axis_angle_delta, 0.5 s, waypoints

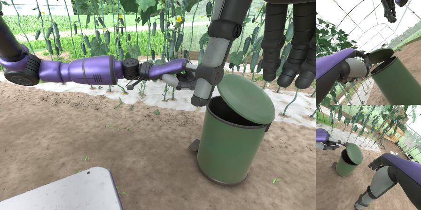R 584 -37 581, 0 0 -100, 100 0 0, 168, tips 26 -19 216, 37 182 218, 7 183 219, -22 184 213, -49 181 180. L 795 300 367, 57 -50 -65, -50 42 -76, 0, tips 57 -137 166, 50 -193 212, 9 -70 112, -17 -66 103, -38 -66 96. Camera 318 -197 688, 41 76 -51, 88 -48 0

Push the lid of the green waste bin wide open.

right position: 0.1 0.0 0.0; rotation: 0.74 0.66 -0.11 0.1; thumb: 0.0 0.0 0.0; index: 0.0 0.0 0.0; middle: 0.0 0.0 0.0; ring: 0.0 0.0 0.0; little: 0.0 0.0 0.0
left position: 2.9 -7.2 8.0; rotation: -0.61 -0.79 -0.07 5.7; thumb: 0.0 0.0 0.0; index: 0.0 -0.1 -0.1; middle: 0.0 0.0 0.0; ring: 0.0 0.0 0.0; little: 0.0 0.0 0.0
